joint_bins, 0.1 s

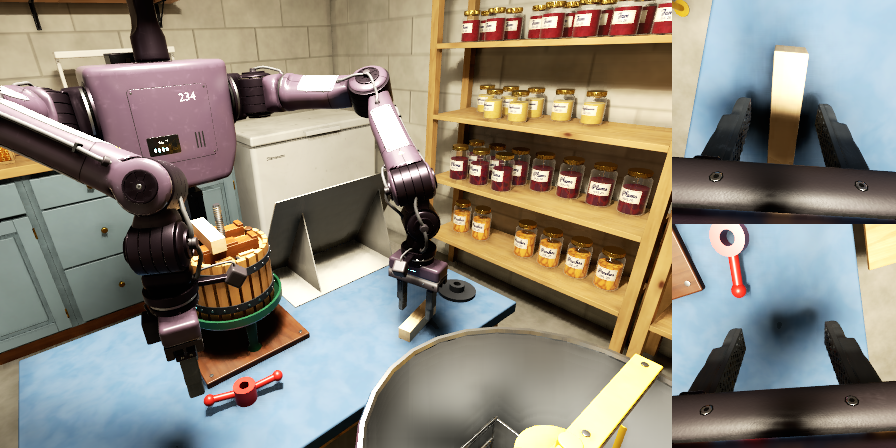R joints 109 23 -128 84 -61 20 -108, 549 -151 153, 0 0 -100, 98 -20 0, 64. L joints 94 36 -126 70 -58 14 -128, 566 306 58, 0 0 -100, -96 -27 0, 52. Torso joints 676. Base. Camera 1048 -224 584, -75 52 -41, 59 81 -5

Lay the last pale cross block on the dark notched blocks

128 128 128 128 128 128 128 148 128 128 128 129 128 128 128 121 128 128 128 128
